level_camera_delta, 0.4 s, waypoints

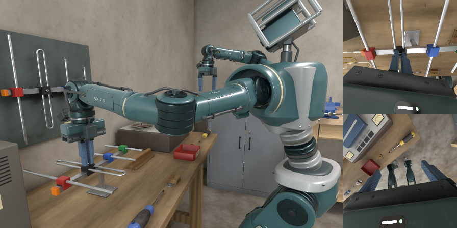R 207 61 1131, 0 100 0, 75 0 67, 110. L -256 238 553, 2 100 -2, 63 0 78, 8. Base. Camera 366, 0 18 98, 100 2 0

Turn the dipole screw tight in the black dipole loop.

R500500500 L499500501503602498492 B500500500
